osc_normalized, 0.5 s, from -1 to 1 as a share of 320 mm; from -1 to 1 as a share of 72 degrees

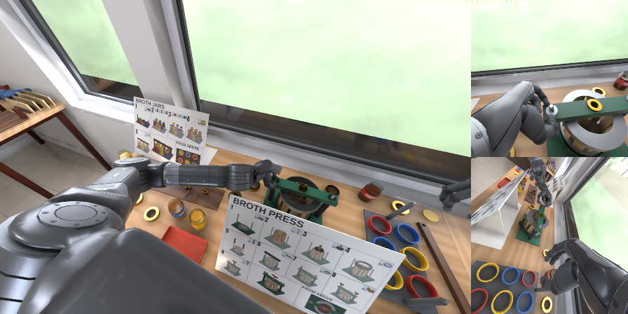R 472 -376 292, 0 0 -100, 21 98 0, 31, tips 15 23 124, 23 69 125, 7 70 125, -10 40 66, -21 39 59. L 445 66 156, 19 -53 -83, -96 -28 -4, 10, tips 18 -29 107, 18 -63 108, 6 -45 65, -10 -42 58, -22 -41 52. Base. Head 27 48. Camera 62 35 687, 59 31 -75, 46 -89 0

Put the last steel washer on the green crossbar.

[-0.001, 0.000, 0.001, 0.000, 0.000, 0.000, 0.36, 0.000, 0.000, 0.000, 0.000, 0.000, 0.000, 0.000, 0.000, 0.000, 0.000, 0.000, 0.000, 0.000, 0.000, 0.000, -0.001, 0.000, -0.003, 0.000, 0.000, 0.000, 0.87, 0.000, 0.000, 0.000, 0.000, 0.000, 0.000, 0.000, 0.000, 0.000, 0.000, 0.000, 0.000, 0.000, 0.000, 0.000, 0.000, 0.000, 0.000, 0.000, 0.000]
